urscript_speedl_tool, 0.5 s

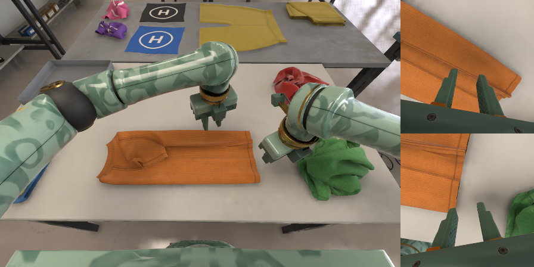R 193 412 208, 3 99 12, 90 -8 44, 31. L 35 415 314, 2 100 4, 94 -3 33, 31. Base. Head 0 56. Camera 513, 0 83 56, 100 0 0

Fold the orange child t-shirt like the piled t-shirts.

speedl(in_tool([-0.019, -0.034, 0.011, 0.07, -0.11, 0.44]), a=5) # right
rq_move(183) # right
speedl(in_tool([-0.003, 0.095, 0.023, 0.05, -0.08, 0.46]), a=5) # left
rq_move(184) # left
set_base([0.000, 0.000, 0.000])
set_head([0.00, 0.00])
